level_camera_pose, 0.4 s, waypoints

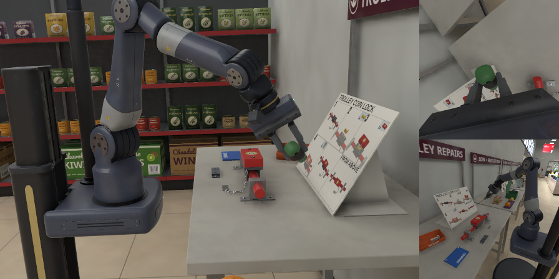R 189 240 873, 52 85 4, -85 51 16, 33. Base. Camera 432, -1 23 97, 100 4 0
R547560468552585504415551516033 B500500500

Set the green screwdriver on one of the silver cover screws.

R547548491555584499422550462001
